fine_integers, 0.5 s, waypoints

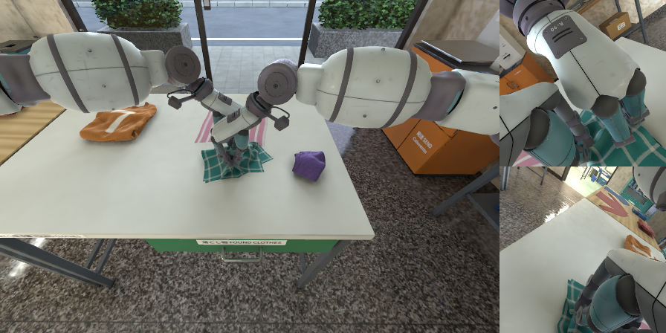R 637 52 863, 0 -1 -100, 0 100 -1, 0, tips 21 50 154, 28 65 154, 5 61 155. L 720 53 862, 0 -2 -100, 0 100 -2, 0, tips 19 -47 152, 31 -61 154, 6 -54 151. Base. Head 0 48. Camera 245 0 1271, 67 0 -74, 0 -100 0
63687,5178,86347,-7,31375,-81,0,2112,5005,15389,2823,6457,15428,512,6079,15453,72014,5262,86153,78,31408,-299,0,1927,-4672,15207,3062,-6102,15444,604,-5422,15101,0,0,0,26,8384

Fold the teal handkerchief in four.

63888,4386,84823,-568,31372,-76,0,2600,8576,13742,2885,4342,14423,739,4938,14835,72016,5263,86142,75,31409,-301,0,2487,-7644,13934,2804,-3921,14397,634,-5033,14916,5,11,1,33,8383
